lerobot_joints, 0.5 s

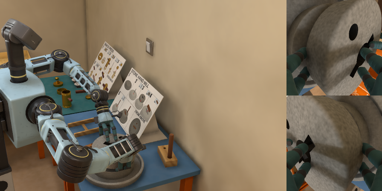R joints 92 104 -111 124 -60 55 -73, 351 -287 116, 16 65 -75, -19 -72 -67, 82, tips 19 -50 131, 19 49 131, -19 49 132, -19 -50 131. L joints 94 11 -111 94 -59 33 -41, 382 -161 123, -17 -64 -75, -18 -73 66, 81, tips 19 50 131, 19 -48 131, -19 -48 132, -19 50 131. Torso joints 676. Base. Camera -312 -1269 1015, 56 70 -45, 79 -61 3
{"right_j1.pos": 91.7, "right_j2.pos": 103.8, "right_j3.pos": -111.3, "right_j4.pos": 123.9, "right_j5.pos": -60.3, "right_j6.pos": 54.6, "right_j7.pos": -72.9, "right_grip.pos": 74, "right_thumb_x.pos": 18.6, "right_thumb_y.pos": -50.0, "right_thumb_z.pos": 131.4, "right_index_x.pos": 18.6, "right_index_y.pos": 48.5, "right_index_z.pos": 131.3, "right_middle_x.pos": -18.6, "right_middle_y.pos": 48.7, "right_middle_z.pos": 131.6, "right_ring_x.pos": -18.6, "right_ring_y.pos": -50.0, "right_ring_z.pos": 131.2, "left_j1.pos": 94.4, "left_j2.pos": 11.0, "left_j3.pos": -111.2, "left_j4.pos": 94.0, "left_j5.pos": -59.0, "left_j6.pos": 33.2, "left_j7.pos": -41.1, "left_grip.pos": 73, "left_thumb_x.pos": 18.6, "left_thumb_y.pos": 49.8, "left_thumb_z.pos": 131.4, "left_index_x.pos": 18.6, "left_index_y.pos": -47.5, "left_index_z.pos": 131.5, "left_middle_x.pos": -18.6, "left_middle_y.pos": -47.8, "left_middle_z.pos": 131.7, "left_ring_x.pos": -18.6, "left_ring_y.pos": 50.0, "left_ring_z.pos": 130.9, "t1.pos": 676.2, "forward.pos": 0.0, "left.pos": 0.0, "turn_left.pos": 0.0}

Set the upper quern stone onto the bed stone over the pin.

{"right_j1.pos": 90.7, "right_j2.pos": 102.9, "right_j3.pos": -112.2, "right_j4.pos": 124.1, "right_j5.pos": -60.6, "right_j6.pos": 52.3, "right_j7.pos": -73.4, "right_grip.pos": 59, "right_thumb_x.pos": 18.6, "right_thumb_y.pos": -50.7, "right_thumb_z.pos": 131.1, "right_index_x.pos": 18.6, "right_index_y.pos": 24.5, "right_index_z.pos": 130.2, "right_middle_x.pos": -18.6, "right_middle_y.pos": 22.8, "right_middle_z.pos": 130.4, "right_ring_x.pos": -18.6, "right_ring_y.pos": -50.3, "right_ring_z.pos": 131.2, "left_j1.pos": 93.9, "left_j2.pos": 10.4, "left_j3.pos": -111.6, "left_j4.pos": 94.0, "left_j5.pos": -59.4, "left_j6.pos": 31.6, "left_j7.pos": -41.0, "left_grip.pos": 59, "left_thumb_x.pos": 18.6, "left_thumb_y.pos": 50.0, "left_thumb_z.pos": 131.4, "left_index_x.pos": 18.6, "left_index_y.pos": -26.1, "left_index_z.pos": 130.6, "left_middle_x.pos": -18.6, "left_middle_y.pos": -23.2, "left_middle_z.pos": 129.7, "left_ring_x.pos": -18.6, "left_ring_y.pos": 50.3, "left_ring_z.pos": 130.5, "t1.pos": 677.4, "forward.pos": -0.1, "left.pos": 0.0, "turn_left.pos": 0.0}
